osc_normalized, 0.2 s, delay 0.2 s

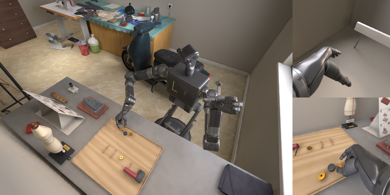R 562 -188 57, 30 54 -79, 88 -48 0, 15, tips 15 26 125, 16 68 125, 6 43 74, -10 40 66, -21 39 59. L 412 310 663, 84 -32 44, 0 -81 -59, 96, tips 15 12 123, 21 -106 124, 4 -106 125, -13 -107 122, -28 -104 102. Base. Camera 896 348 1088, -51 -44 -74, -68 73 3

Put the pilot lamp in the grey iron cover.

[0.000, 0.000, 0.000, 0.000, 0.000, 0.000, 0.70, 0.000, 0.000, 0.000, 0.000, 0.000, 0.000, 0.000, 0.000, 0.000, 0.000, 0.000, 0.000, 0.000, 0.000, 0.000, 0.000, 0.000, 0.000, 0.000, 0.000, 0.000, -1.00, 0.000, 0.000, 0.000, 0.000, 0.000, 0.000, 0.000, 0.000, 0.000, 0.000, 0.000, 0.000, 0.000, 0.000, 0.000, 0.000, 0.000, 0.000]
